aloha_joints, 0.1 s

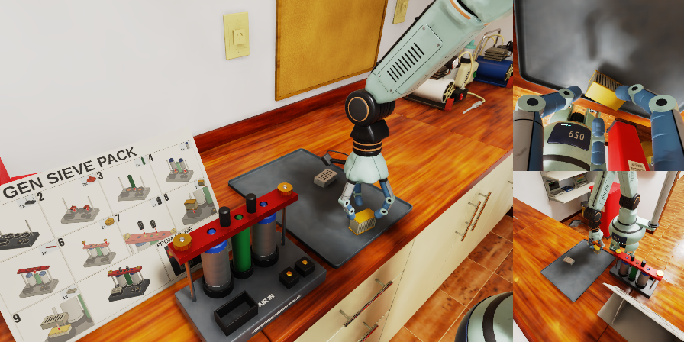R joints 5 18 122 1 42 98, 363 -31 71, -13 2 -99, -24 -97 1, 52, tips 0 -34 147, 29 17 147, -29 17 147. Torso joints 307. Base. Camera 98 545 570, 62 -56 -55, -68 -73 -2
[0.090, 0.315, 2.130, 0.024, 0.734, 1.705, 0.36, 0.000, -0.034, 0.147, 0.029, 0.017, 0.147, -0.029, 0.017, 0.147, 0.307, 0.000, 0.000, 0.000]

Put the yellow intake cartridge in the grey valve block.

[0.089, 0.348, 2.146, 0.024, 0.674, 1.712, 0.36, 0.000, -0.034, 0.147, 0.029, 0.017, 0.147, -0.030, 0.017, 0.147, 0.307, 0.000, 0.000, 0.000]
